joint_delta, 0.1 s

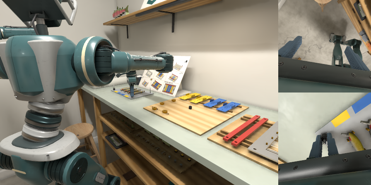R joints 83 42 -88 99 -95 88 -62, 472 -184 32, -1 0 -100, 88 48 -1, 14. L joints -12 116 26 111 118 -93 30, 365 370 236, 0 0 -100, 0 -100 0, 110. Torso joints 368. Base. Camera -458 -530 327, 92 29 -28, 29 -96 -3

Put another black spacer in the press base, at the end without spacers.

R494499497498495494499494 B500500500
